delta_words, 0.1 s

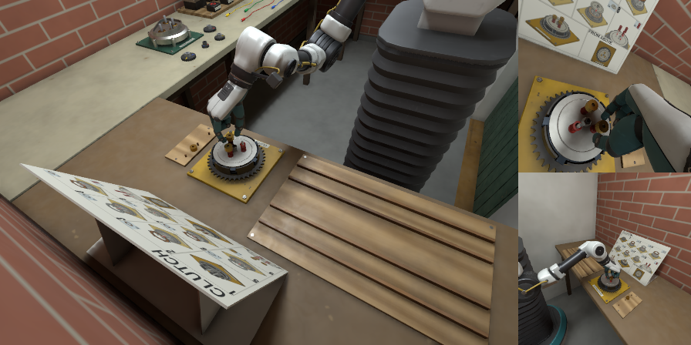R -104 471 532, 0 100 0, -83 0 -55, 12, tips 14 27 125, 15 67 125, 6 41 71, -10 41 63, -22 40 58. Base. Camera 558, -4 76 65, 100 6 0

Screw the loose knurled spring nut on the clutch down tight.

R left 1 down 1 away 2 tipaway 0 close 1t500500500i500500500m500500501r500500501l501500501 B500500500
